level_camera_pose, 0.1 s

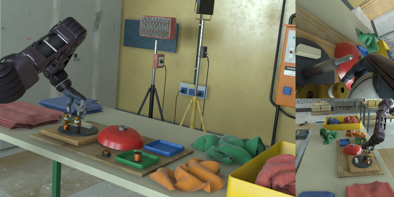R -249 400 1506, 6 97 -25, 98 0 21, 18, tips 13 18 104, 13 61 106, 5 36 62, -8 34 56, -18 33 50. Base. Camera 505, 2 20 98, 100 -7 0
R438600626506597475598500521018t500500500i500500500m500500500r500500500l500500500 B500500500

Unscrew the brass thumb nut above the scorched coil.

R438600626506597475598500522018t500501500i500497499r500501499
